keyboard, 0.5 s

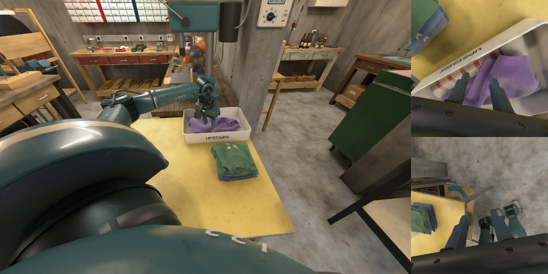R 370 322 -10, -5 93 37, 37 36 -85, 42. L 20 418 575, 12 98 17, -78 -1 63, 40. Base. Head 45 41. Camera 1341, 0 66 75, 100 0 0

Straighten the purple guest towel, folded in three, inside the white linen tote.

L> d8 f33 w10 k2 e3 j2 x9
